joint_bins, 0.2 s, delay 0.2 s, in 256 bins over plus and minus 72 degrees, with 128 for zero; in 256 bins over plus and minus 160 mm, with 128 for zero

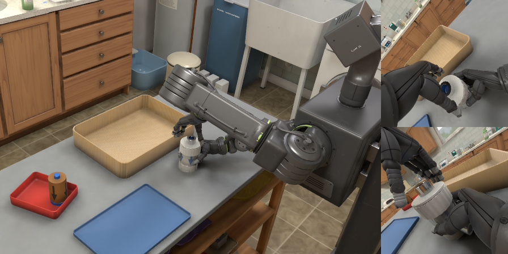R joints 32 33 -68 90 76 2 47, 503 26 846, 0 96 -28, 100 0 0, 57, tips 13 6 105, 18 75 105, 3 76 105, -10 77 102, -23 74 92. L joints 107 15 -127 103 65 -53 97, 509 18 920, -15 0 -99, -99 7 15, 81, tips 13 10 103, 18 -89 104, 4 -89 105, -11 -90 102, -23 -88 86. Torso joints 741. Base. Camera -212 1010 1800, 49 -67 -56, -76 -64 11

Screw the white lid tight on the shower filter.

128 128 128 128 128 128 128 133 128 128 128 128 128 128 128 128 128 128 128 128 128 128 128 128 117 125 114 150 117 160 255 128 128 128 128 128 128 128 128 128 128 128 128 128 128 128 128 128 128 128
